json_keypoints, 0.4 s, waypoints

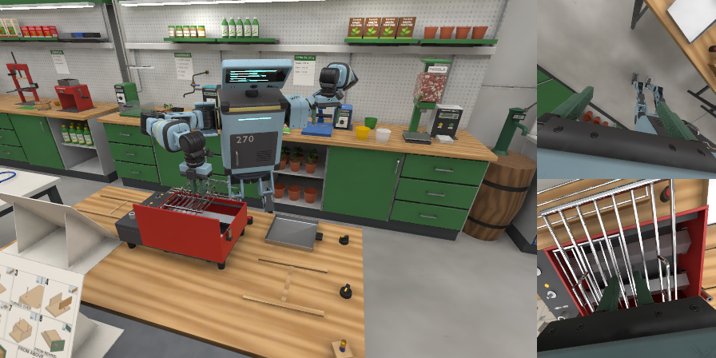R 532 -307 1077, -1 0 -100, 50 86 -1, 25. L 298 314 1258, 0 0 -100, 0 -100 0, 110. Base. Camera 1495 -263 1615, -86 21 -46, 24 97 0
{"right": {"points": [533.4, -307.4, 1196.9, 520.4, -327.1, 1077.1, 543.2, -287.9, 1076.8]}, "left": {"points": [297.8, 313.7, 1377.8, 297.9, 248.9, 1257.8, 297.9, 378.9, 1257.9]}, "base": [0.0, 0.0, 0.000]}

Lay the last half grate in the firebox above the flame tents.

{"right": {"points": [597.0, -261.4, 1169.7, 591.2, -270.4, 1049.7, 601.4, -252.8, 1049.7]}, "left": {"points": [297.5, 314.0, 1378.0, 297.7, 249.0, 1258.1, 297.6, 379.0, 1258.0]}, "base": [0.1, 0.1, 0.000]}
